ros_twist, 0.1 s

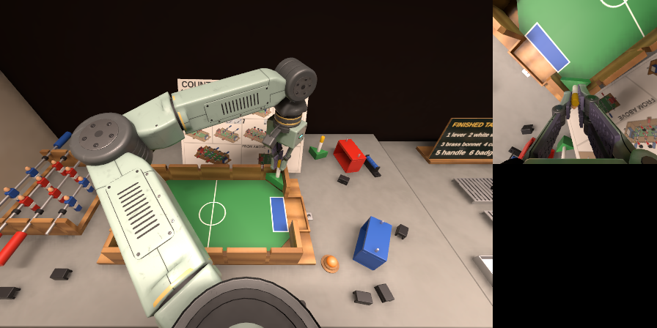R 654 -99 119, 0 0 -100, 65 76 0, 10. Base. Head 0 46. Camera 237 0 548, 69 0 -72, 0 -100 0

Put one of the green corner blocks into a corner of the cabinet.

twist: {linear: {x: 0.004, y: -0.008, z: -0.052}, angular: {x: 0.00, y: 0.00, z: 0.00}}
gripper: {position: 0.000}
cmd_vel: {linear: {x: 0.000, y: 0.000}, angular: {z: 0.00}}
head: {pan: 0.00, tilt: 0.00}
